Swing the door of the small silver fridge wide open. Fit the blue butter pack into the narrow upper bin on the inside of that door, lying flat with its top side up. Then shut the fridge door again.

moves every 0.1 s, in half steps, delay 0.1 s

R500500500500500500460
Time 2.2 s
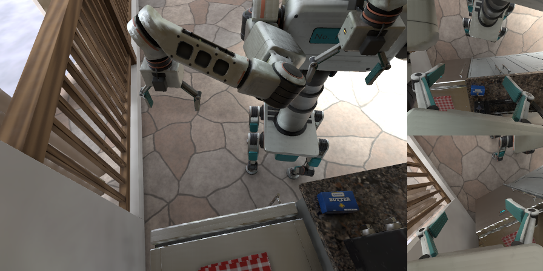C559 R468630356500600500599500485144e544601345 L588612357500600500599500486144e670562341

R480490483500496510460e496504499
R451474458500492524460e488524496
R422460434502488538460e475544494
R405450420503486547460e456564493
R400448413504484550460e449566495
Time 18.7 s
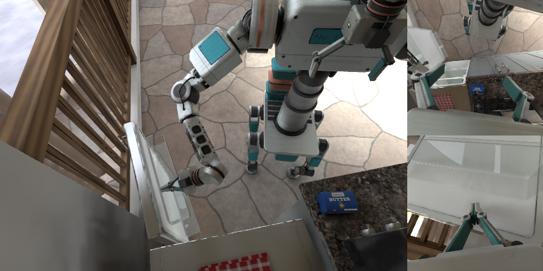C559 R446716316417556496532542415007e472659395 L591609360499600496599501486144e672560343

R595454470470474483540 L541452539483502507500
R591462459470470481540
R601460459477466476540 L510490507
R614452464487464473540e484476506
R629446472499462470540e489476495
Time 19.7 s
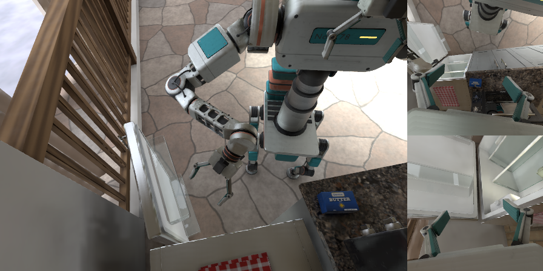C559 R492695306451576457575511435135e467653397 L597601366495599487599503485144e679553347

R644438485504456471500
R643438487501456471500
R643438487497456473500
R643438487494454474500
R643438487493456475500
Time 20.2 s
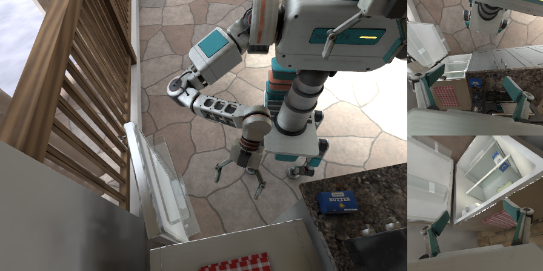C559 R520683304480583447591496460135e470651391 L597601366495599487599503485144e679553347

R644438485492456477500
R644442485491460481500
R645444483492464487500
R645450483493470493500
R646454482496476499500
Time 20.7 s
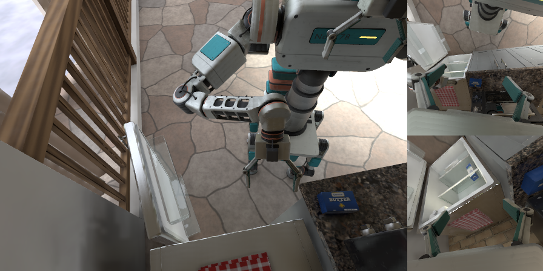C559 R548672300506581441598483486135e476651382 L597601366495599487599503485144e679553347

R647462480498480506500
R648466478500484510500e616472396
R648470478503488517500e629460396
R647472477505492521500e641448399
R648474478506494522500e650436408
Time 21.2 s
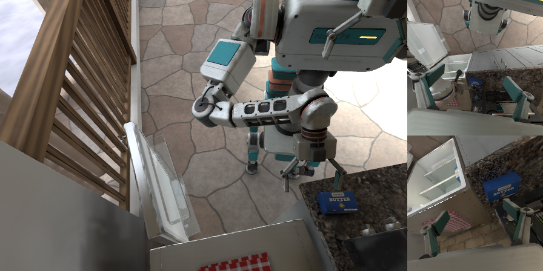C559 R576665296509581442599488498135e495647363 L597601366495599487599503485144e679553347

R640476480506496522500e648434424
R603482487
R559490493501498508500
R521496498
hold
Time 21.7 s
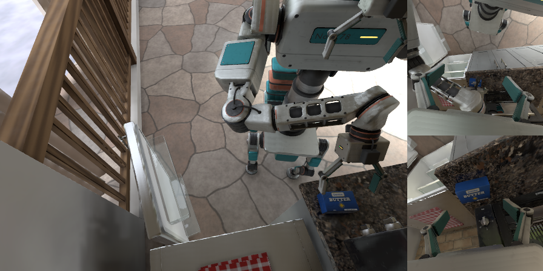C559 R597661293500584445600500500135e520636348 L598601366495599487599503485144e679553347

hold
hold
R499526492
R497552483
R497576476
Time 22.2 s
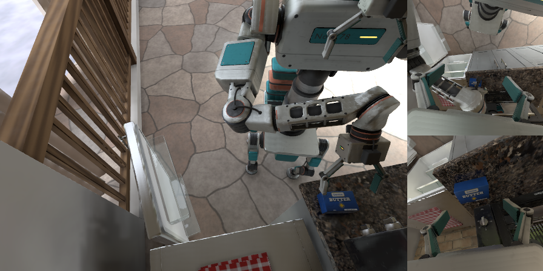C559 R598662292501584445600499500135e521636348 L597601366495599487599503485144e679553347

R499584474
R500586476500498500500
R499582477
R500560483
hold
